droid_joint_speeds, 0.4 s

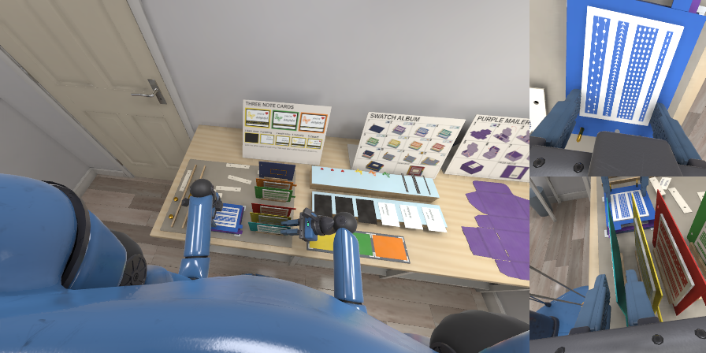R joints -4 -12 107 55 -92 92, 352 -15 113, -4 81 -58, 100 8 4, 22. L joints 14 -8 108 0 -101 -100, 376 290 45, 0 0 -100, -100 -7 0, 87. Torso joints 748. Base. Head 11 57. Camera 99 14 860, 53 11 -84, 20 -98 0

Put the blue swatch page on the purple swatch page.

[-0.04, 0.00, -0.03, 0.00, 0.05, 0.00, 0.76, 0.00, -0.01, -0.11, 0.00, 0.12, 0.00, 0.26, 0.000, 0.000, 0.000, 0.000, 0.00, 0.00]
